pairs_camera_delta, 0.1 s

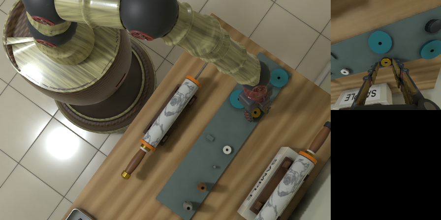R 295 7 1318, 22 35 91, 77 -63 6, 43. Base. Camera 1352, -1 -9 -100

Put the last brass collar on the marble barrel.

position x=-1 y=+0 z=+4 rotation rx=+0.0 ry=+0.2 rz=+0.0
